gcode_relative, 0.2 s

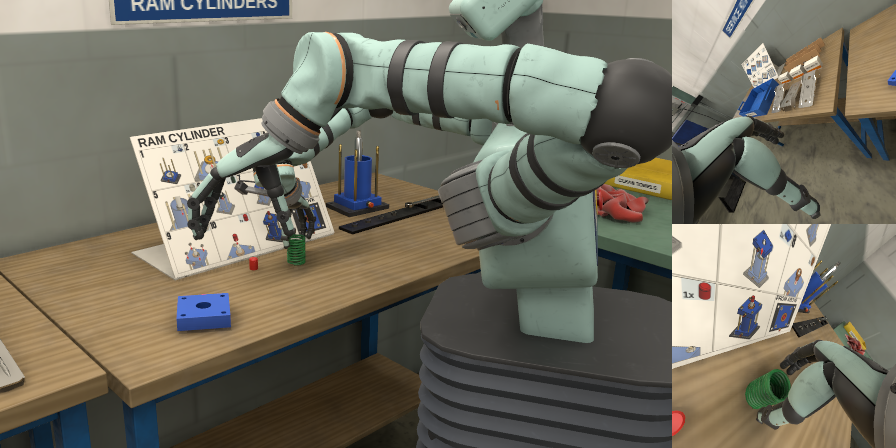R 518 -181 56, -1 0 -100, -19 -98 0, 58, tips 12 4 104, 17 74 106, 3 75 105. L 328 437 308, 0 0 -100, -94 -35 0, 81, tips 13 10 103, 18 -89 104, 3 -90 105. Base. Camera -11 1117 576, 30 -89 -33, -95 -33 1

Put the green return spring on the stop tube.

T1 G91 G1 X-0.8 Y-0.3 Z-0.4 A0.0 B0.0 C0.0 S58.1
